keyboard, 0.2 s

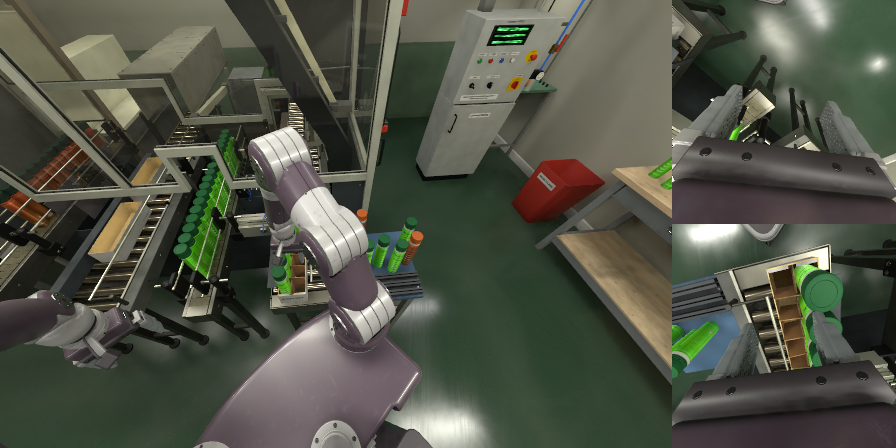R -159 710 395, 0 100 -4, -100 0 -7, 66. L -482 602 106, 0 100 0, -71 0 -71, 94. Base. Head -45 52. Camera 1043, 0 79 62, 100 0 0

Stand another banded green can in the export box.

R> d41 f1 w20 i1 e1 L> w1
